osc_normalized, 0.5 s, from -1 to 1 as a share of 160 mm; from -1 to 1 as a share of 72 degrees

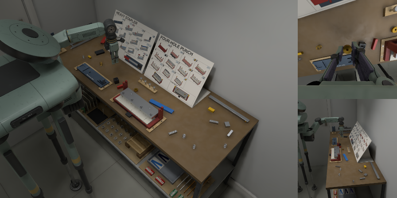R 662 199 131, 0 1 -100, -24 -97 -1, 23. Base. Camera -123 -926 1201, 48 49 -73, 71 -70 0

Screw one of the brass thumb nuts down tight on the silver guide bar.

[-0.111, -0.347, 0.046, -0.001, -0.004, 0.283, 1.00, 0.000, 0.000, 0.000]
